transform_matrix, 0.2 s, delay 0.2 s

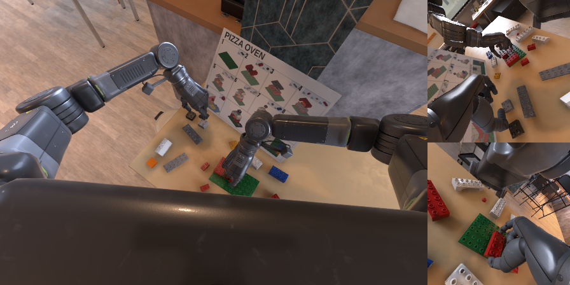R 223 -63 31, 2 0 -100, -88 48 -2, 37, tips 15 13 124, 16 85 125, 6 45 63, -10 43 55, -22 42 51. L 419 104 93, 0 0 -100, 50 87 0, 22, tips 17 -22 107, 17 -72 108, 6 -44 74, -10 -40 66, -22 -39 60. Base. Head 5 66. Camera 56 5 692, 39 3 -92, 9 -100 0
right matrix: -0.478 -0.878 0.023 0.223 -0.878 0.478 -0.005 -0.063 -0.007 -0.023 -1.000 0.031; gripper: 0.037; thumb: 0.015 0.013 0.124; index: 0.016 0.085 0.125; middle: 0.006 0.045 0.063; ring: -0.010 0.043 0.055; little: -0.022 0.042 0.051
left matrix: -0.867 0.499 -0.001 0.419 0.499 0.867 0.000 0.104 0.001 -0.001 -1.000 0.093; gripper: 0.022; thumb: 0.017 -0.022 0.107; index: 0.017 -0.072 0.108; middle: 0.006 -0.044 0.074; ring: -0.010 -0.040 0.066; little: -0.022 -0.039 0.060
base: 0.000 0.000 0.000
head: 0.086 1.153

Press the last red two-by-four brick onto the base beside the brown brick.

right matrix: -0.479 -0.877 0.023 0.223 -0.878 0.479 -0.005 -0.064 -0.007 -0.023 -1.000 0.025; gripper: 0.022; thumb: 0.017 0.047 0.117; index: 0.019 0.051 0.118; middle: 0.006 0.044 0.063; ring: -0.010 0.043 0.056; little: -0.021 0.042 0.051
left matrix: -0.867 0.499 -0.001 0.419 0.499 0.867 -0.001 0.104 0.001 -0.001 -1.000 0.093; index: 0.017 -0.073 0.108; ring: -0.010 -0.040 0.065; little: -0.021 -0.039 0.060
